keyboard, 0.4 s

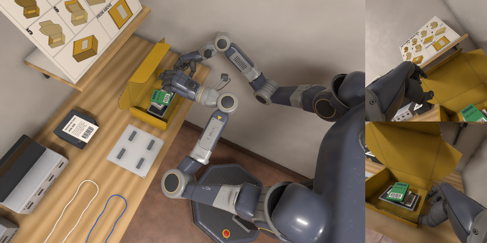R 86 794 618, -20 88 -42, -91 0 42, 30, tips 14 15 124, 15 77 125, 6 44 75, -10 40 66, -22 39 59. L 13 638 460, -63 71 32, 64 71 -29, 24, tips 15 -21 124, 15 -76 126, 6 -43 73, -10 -41 65, -21 -39 59. Base. Camera 889, 10 90 43, 99 -11 0

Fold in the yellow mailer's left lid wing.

R> thumb 1 1 1 L> a34 f44 s54 i5 e3 l14 z4 thumb 0 3 0 index 1 -2 0
